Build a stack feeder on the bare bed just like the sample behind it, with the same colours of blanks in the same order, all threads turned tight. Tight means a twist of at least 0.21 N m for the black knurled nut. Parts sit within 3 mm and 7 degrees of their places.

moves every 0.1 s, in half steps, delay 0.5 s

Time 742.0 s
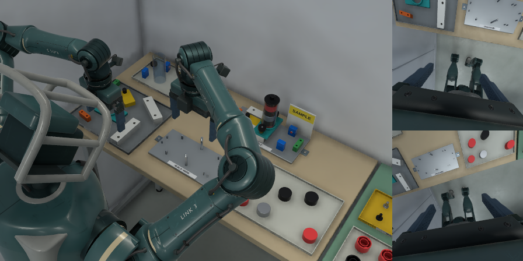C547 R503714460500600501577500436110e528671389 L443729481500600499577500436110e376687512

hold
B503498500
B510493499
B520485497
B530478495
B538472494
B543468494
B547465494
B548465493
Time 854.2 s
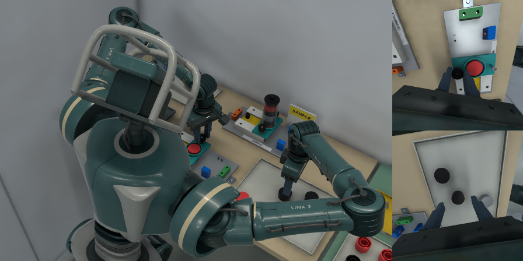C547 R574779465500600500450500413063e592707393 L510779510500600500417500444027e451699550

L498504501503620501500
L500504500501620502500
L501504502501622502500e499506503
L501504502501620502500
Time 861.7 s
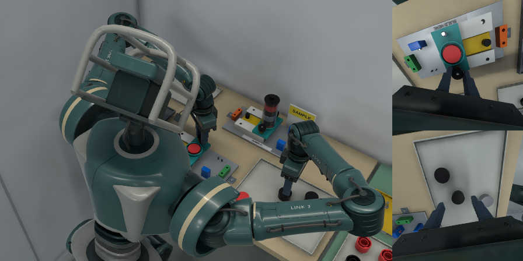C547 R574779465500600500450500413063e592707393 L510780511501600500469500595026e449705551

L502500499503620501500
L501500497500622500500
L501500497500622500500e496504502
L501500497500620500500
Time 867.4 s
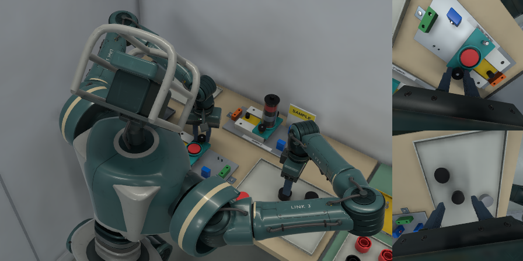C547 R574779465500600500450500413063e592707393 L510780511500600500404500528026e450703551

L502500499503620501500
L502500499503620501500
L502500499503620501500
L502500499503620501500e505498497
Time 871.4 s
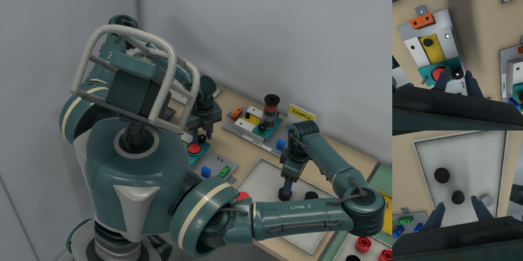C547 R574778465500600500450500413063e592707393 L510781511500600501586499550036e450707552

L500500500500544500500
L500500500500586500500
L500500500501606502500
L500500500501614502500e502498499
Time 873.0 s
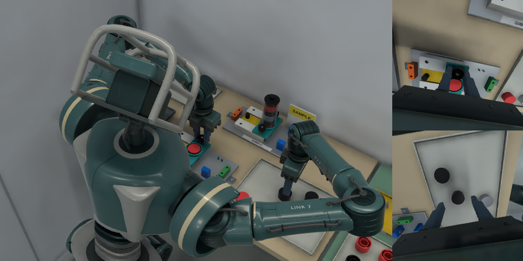C547 R574779465500600500450500413063e592707393 L510781511501600499568499426026e449708552

L500500500500524500500
L500500500500518500500
L502500499500518500500
L500500500500518500500
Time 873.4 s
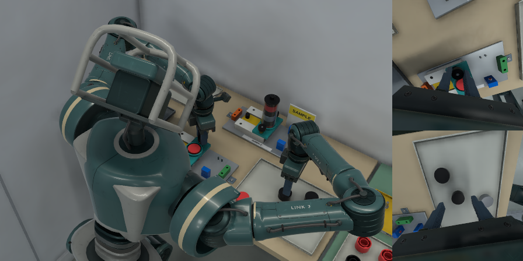C547 R574779465500600500450500413063e592707393 L510781511500600500528500404027e449709552

L499500498500518500500
L499500498500516500500
L500500500500516500500
L500500500500518500500
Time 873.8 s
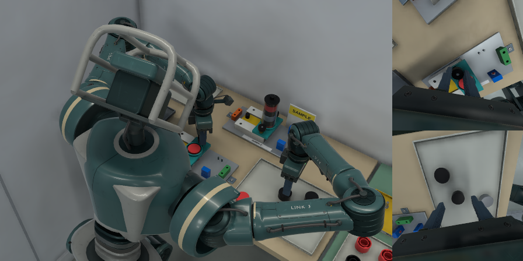C547 R574779465500600500450500413063e592707393 L510781511500600500513500401027e449710552

L500500500500518500500
L499500498500518500500e502494499
L499500498500516500500
hold
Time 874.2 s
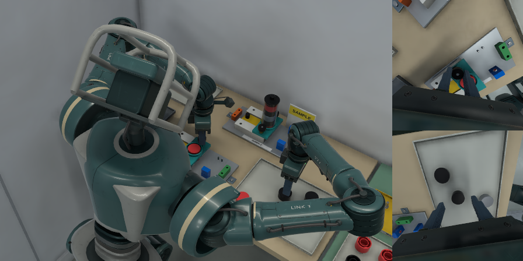C547 R574779465500600500450500413063e592707393 L510781511500600500502500400027e449710552

L502500499500506500500
hold
hold
L502500499500502500510
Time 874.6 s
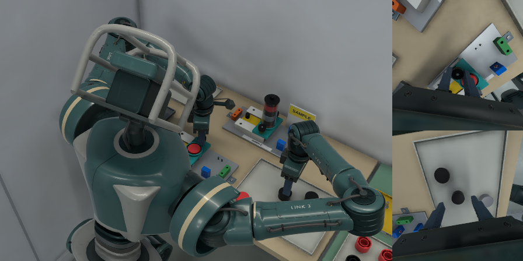C547 R574778465500600500450500413063e592707393 L510781511500600500491500400027e449710552

hold
hold
hold
L498498501
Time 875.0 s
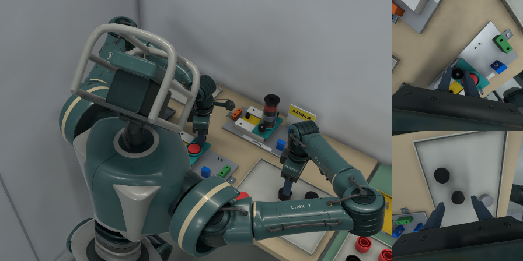C547 R574779465500600500450500413063e592707394 L510781511500600500488500401027e449709552

L500486500
L500472500500496500500
L498466505500480500500
L497468512500460500500
L495476522500428500500
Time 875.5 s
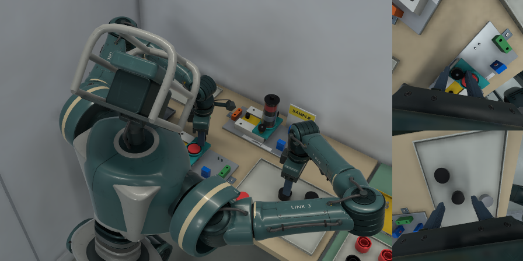C547 R574779465500600500450500413063e592707393 L510781511500600500487500401037e449709552

L493484530500402500500e476486501
L492490535500388500500e475482499
L492492535500384500500
L491494536500384500500
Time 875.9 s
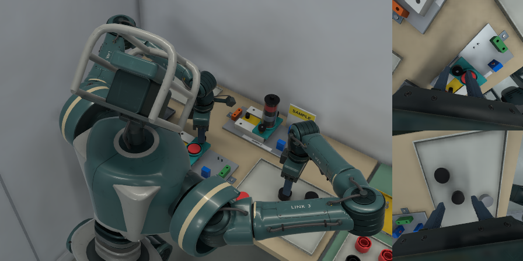C547 R574779465500600500450500413063e592707393 L510776511500600500493500400037e448707552

L492496537499384498500
L492498537499386498500e478496500
L491500536500388500500e479490499
L491498536502386499500e481492498
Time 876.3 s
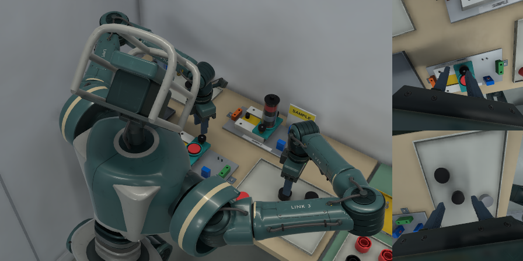C547 R574779465500600500450500413063e592707393 L509772516500600500553500415037e444704552

L492498537502386499497e479494499
L492500537499386498500e479496499
L492500537499384498500
L492500537500386500500
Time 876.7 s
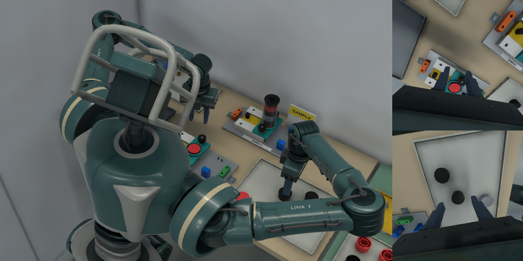C547 R574778465500600500450500413063e592707393 L507771524500600500598499482037e438704552

L491502540500386500500
L491502540502384499500e486496498
L491502540502384499500e488492497
L491500540501386497500e488494497
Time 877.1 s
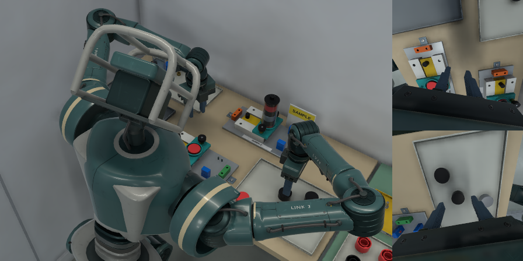C547 R574779465500600500450500413063e592707393 L505771532500600500580500560034e434702552

L491502540499386498500e488498499
L490502543500384500500e488498499
L490502543502386499500e493498499
L490504543502384499500e490498498
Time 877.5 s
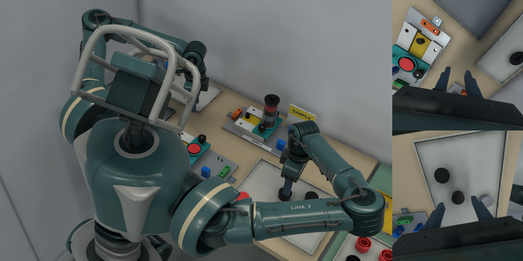C547 R574779465500600500450500413063e592707393 L503771541500600500500500600034e430702552

L491504545501386497500e493500499
L490504547499384498500e493500499
L490504547500386500500e493498499
L490504547502386499500e497498499
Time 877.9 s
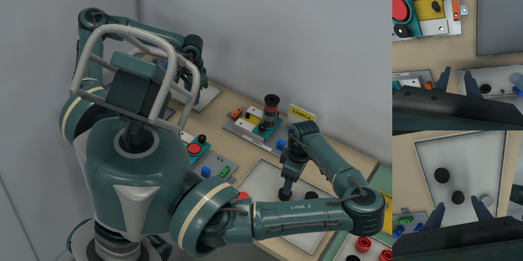C547 R574778465500600500450500413063e592707393 L502772548500600500434500575034e428702552

L488506548502386499500
L488506553502384499500e497514504
L487508555500384500500
L486508558502384499500
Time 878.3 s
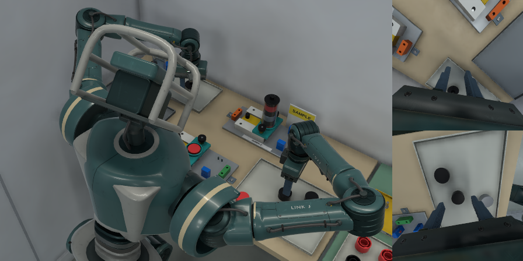C547 R574779465500600500450500413063e592707393 L500772558500600500400500502034e427702551

L486508558502392499497
L489506546502420499500
L493506530500454500500
L495504522500472500500
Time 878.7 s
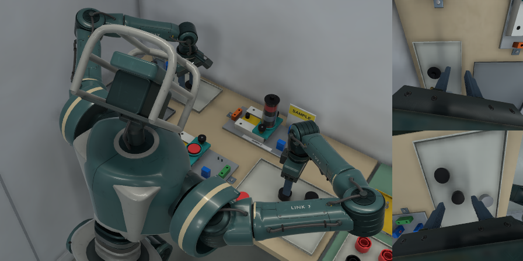C547 R574779465500600500450500413063e592707393 L498773568500600500431500428034e426702552

L494504521502474499500
L496504520502474499500
L496504520500476500500
L496504520500476500500e513488498
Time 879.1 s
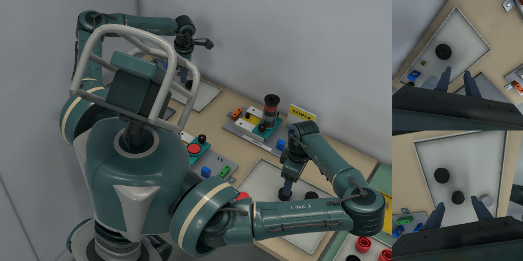C547 R574779465500600500450500413063e592707393 L495775580500600500501500400031e427705552

L497504517500476500500e529454490
L491506536500476500500e535454490
L482512573502474499500e533504504
L477524594502478499500e525552515
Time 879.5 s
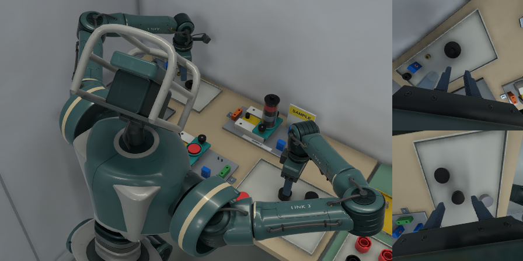C547 R574779465500600500450500413063e592707393 L494776584500600500517500402031e428705552

L479534584500488500500e525566515
L483532557e523554511
L491528531e513536505
L497520512
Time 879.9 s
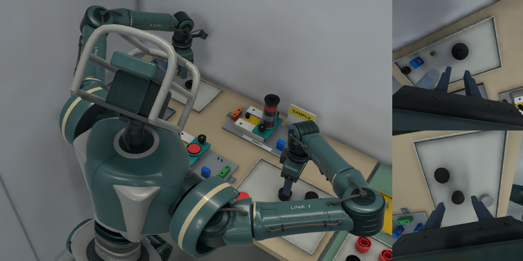C547 R574779465500600500450500413063e592707393 L493777589500600500534500406031e433699551

L502510504
L500504500
L500502500
hold
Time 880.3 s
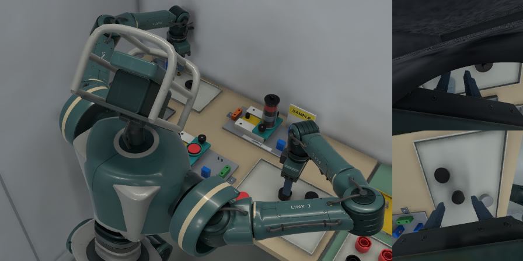C547 R574779465500600500450500413063e592707393 L490783605500600500544499410031e438710554

hold
hold
hold
L500508500500500500497
